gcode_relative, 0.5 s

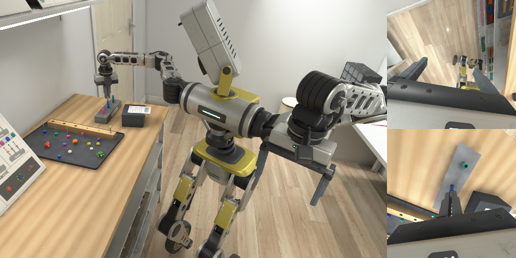R 30 -682 111, 0 0 -100, -92 39 0, 4. L 384 348 374, 0 0 -100, 0 -100 0, 110. Base. Camera 859 404 742, -72 -46 -52, -58 81 10

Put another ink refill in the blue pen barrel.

T1 G91 G1 X-0.5 Y-0.2 Z-12.5 A0.0 B0.0 C0.0 S0.0
